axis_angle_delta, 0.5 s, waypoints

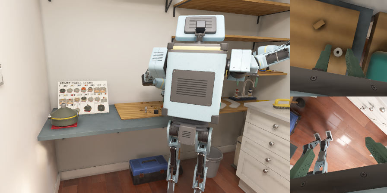R 326 -348 1117, 0 0 -100, 0 -100 0, 110. L 554 346 832, 25 20 -95, 62 -78 0, 32. Base. Camera -1239 -135 1359, 90 36 -25, 38 -93 3

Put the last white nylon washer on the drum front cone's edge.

right position: 0.0 0.0 0.0
left position: 0.0 0.1 1.7; rotation: -0.61 0.79 -0.02 18.4
base: 0.0 0.0 0.0
